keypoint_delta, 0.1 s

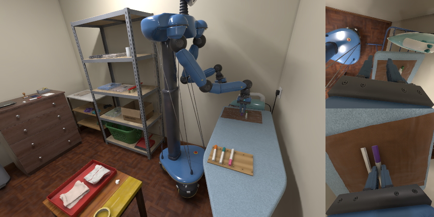R 612 560 1085, -1 100 0, -87 -1 49, 13. L 539 463 1332, 24 96 -14, 82 -27 -50, 40. Base. Camera 1476, -3 41 91, 100 8 0

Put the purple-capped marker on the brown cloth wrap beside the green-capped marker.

R501513501497500500505500496 L500500500
